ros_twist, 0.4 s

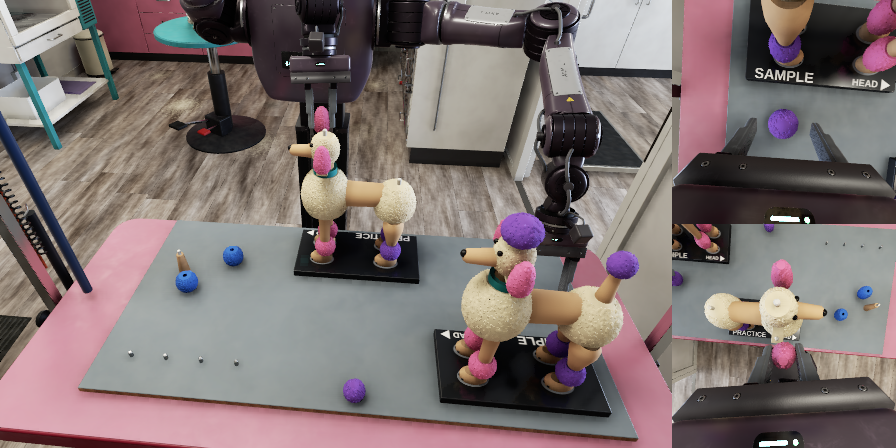R 369 56 313, 30 5 -95, 17 -99 0, 29. L 556 490 85, 31 0 -95, -1 -100 0, 74. Base. Camera 1154 152 703, -77 -7 -63, -9 100 0

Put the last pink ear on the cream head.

right_twist: {linear: {x: 0.026, y: 0.019, z: -0.008}, angular: {x: 0.00, y: 0.00, z: 0.00}}
right_gripper: {position: 0.015}
left_twist: {linear: {x: 0.000, y: 0.000, z: 0.000}, angular: {x: 0.00, y: 0.00, z: 0.00}}
left_gripper: {position: 0.074}
cmd_vel: {linear: {x: 0.000, y: 0.000}, angular: {z: 0.000}}
